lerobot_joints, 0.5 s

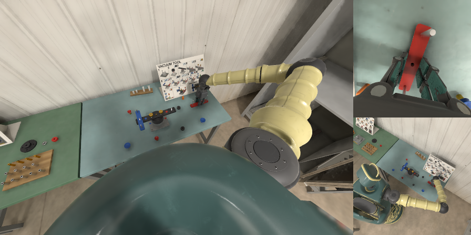R joints 85 81 65 106 80 61 -52, 568 -571 23, 0 0 -100, -98 18 0, 32. Torso joints 828. Base. Head -33 57. Camera 110 -40 804, 46 -30 -84, -54 -84 0
{"j1.pos": 85.0, "j2.pos": 81.4, "j3.pos": 64.7, "j4.pos": 106.0, "j5.pos": 80.1, "j6.pos": 61.0, "j7.pos": -52.4, "grip.pos": 28, "t1.pos": 828.3, "forward.pos": 0.0, "left.pos": 0.0, "turn_left.pos": 0.0, "pan.pos": -32.8, "tilt.pos": 56.6}

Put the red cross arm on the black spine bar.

{"j1.pos": 88.1, "j2.pos": 81.5, "j3.pos": 66.0, "j4.pos": 110.6, "j5.pos": 79.8, "j6.pos": 66.0, "j7.pos": -37.3, "grip.pos": 0, "t1.pos": 828.4, "forward.pos": -0.1, "left.pos": 0.0, "turn_left.pos": 0.0, "pan.pos": -32.8, "tilt.pos": 56.6}
